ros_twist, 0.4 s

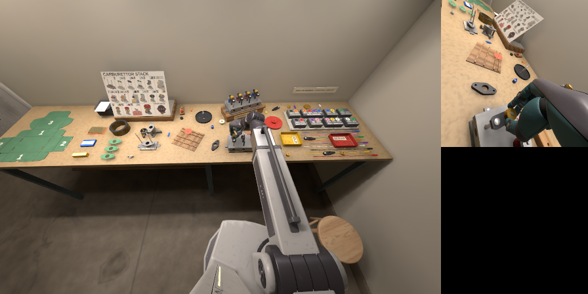R 607 317 974, -2 0 -100, 50 86 -1, 16, tips 14 30 122, 24 61 123, 6 62 123, -8 28 66, -17 31 57. Base. Camera 21 196 1678, 54 19 -82, 34 -94 0

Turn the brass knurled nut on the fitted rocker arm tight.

twist: {linear: {x: 0.001, y: 0.000, z: -0.002}, angular: {x: -0.02, y: 0.01, z: -1.94}}
gripper: {position: 0.001}
thumb: {thumb_x: 0.000, thumb_y: 0.000, thumb_z: 0.000}
index: {index_x: 0.000, index_y: 0.000, index_z: 0.000}
middle: {middle_x: 0.000, middle_y: 0.000, middle_z: 0.000}
ring: {ring_x: 0.000, ring_y: 0.000, ring_z: -0.003}
little: {little_x: 0.000, little_y: 0.000, little_z: 0.000}
cmd_vel: {linear: {x: 0.000, y: 0.000}, angular: {z: 0.000}}
